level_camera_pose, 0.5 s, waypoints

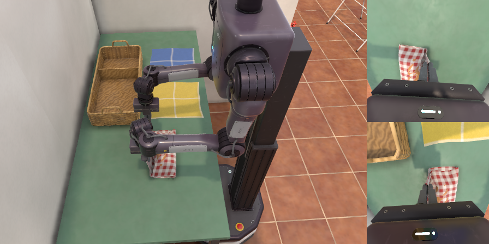R -165 1018 877, -1 100 0, 100 1 5, 2. L -154 1018 655, -1 100 1, -100 -1 -5, 2. Base. Camera 1149, 0 76 64, 100 0 0
R459755469499600500600501505002 L462755414499600501400499495002 B500500500

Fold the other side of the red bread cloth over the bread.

R482766470500600500600500505001 L485766414500600500400500495000
